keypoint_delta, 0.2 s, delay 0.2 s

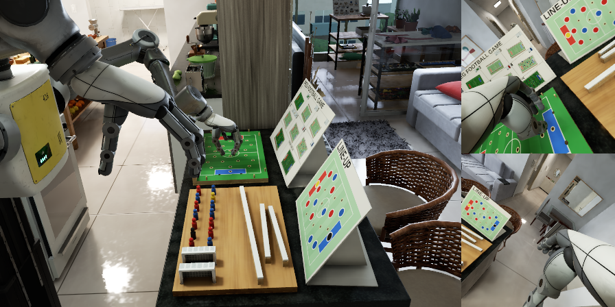R -122 247 470, 0 100 0, 100 0 0, 104, tips 9 -10 133, 25 112 135, 7 113 135, -11 113 131. L -39 620 1242, 7 100 0, -100 7 -3, 21, tips 15 -32 134, 26 -69 135, 7 -70 135, -11 -43 71. Base. Camera 730, -2 45 89, 100 5 0

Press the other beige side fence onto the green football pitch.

R501500499500501501500501501 L535500407505502500514498501t500500500i500500500r500500499 B500500500
